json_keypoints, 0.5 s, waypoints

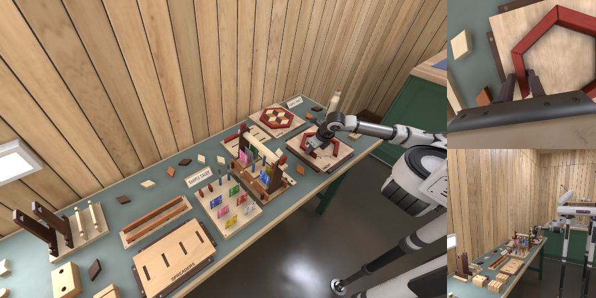R 621 -160 38, 26 -1 -97, -1 -100 0, 30. Base. Camera 258 570 809, 58 -37 -72, -57 -82 -4
{"arm": {"points": [589.7, -159.6, 153.9, 621.1, -135.3, 37.9, 620.8, -185.2, 38.1]}, "base": [0.0, 0.0, 0.000]}

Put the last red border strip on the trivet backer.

{"arm": {"points": [625.3, -131.4, 196.5, 657.6, -106.0, 79.9, 649.6, -165.4, 80.1]}, "base": [-0.1, 0.1, 0.000]}
